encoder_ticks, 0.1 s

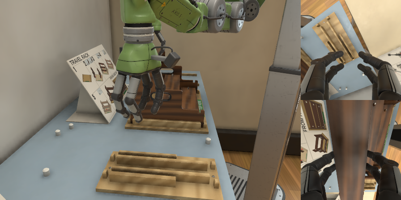R joints -56 36 41 34 127 142 -30, 397 285 266, -2 4 -100, -86 -51 0, 71, tips 18 -44 146, 18 43 146, -18 43 146, -18 -44 146. L joints 91 24 58 26 127 139 -54, 76 741 245, 0 0 -100, 1 100 0, 36, tips 18 26 146, 18 -26 147, -18 -26 147, -18 26 147. Torso joints 752. Base. Camera -222 1093 458, 56 -73 -38, -79 -61 0
1416,2461,2514,2438,3490,3669,1708,71,18,-44,146,18,43,146,-18,43,146,-18,-44,146,3078,2322,2707,2349,3490,3629,1430,36,18,26,146,18,-26,147,-18,-26,147,-18,26,147,752,0,0,2048

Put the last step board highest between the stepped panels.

1415,2451,2500,2454,3501,3653,1720,56,18,-16,141,18,2,135,-18,2,135,-18,-2,135,3078,2321,2708,2349,3490,3629,1430,36,18,25,146,18,-25,146,-18,-25,146,-18,26,147,752,0,0,2048
